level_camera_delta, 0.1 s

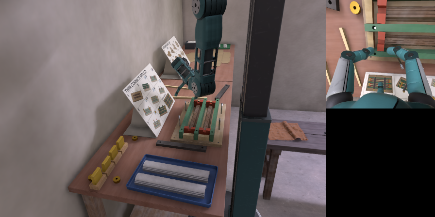R 140 605 1270, 16 99 4, -70 14 -70, 92, tips 0 -26 152, 23 13 153, -95 55 137. Base. Camera 701, -4 47 88, 100 8 0

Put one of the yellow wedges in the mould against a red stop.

R492494478495496502481t500496500i504502500m533481515 B500500500
